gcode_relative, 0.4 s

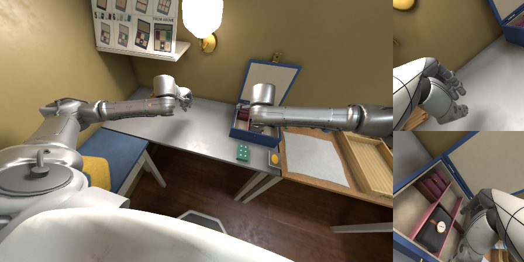R 653 -163 120, -8 -37 -92, 100 -8 -5, 68, tips 9 -6 134, 16 108 136, 7 47 80, -11 43 71. L 634 223 133, 10 -2 -99, -99 12 -10, 17, tips 16 -34 134, 26 -67 136, 7 -67 135, -11 -43 71. Base. Camera 130 23 603, 60 17 -78, 28 -96 0

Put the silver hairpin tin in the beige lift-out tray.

T1 G91 G1 X-66.1 Y-40.7 Z3.2 A8.1 B-2.5 C-1.0 S68.0
T2 G91 G1 X-0.3 Y-0.3 Z0.3 A0.0 B0.0 C0.0 S17.4
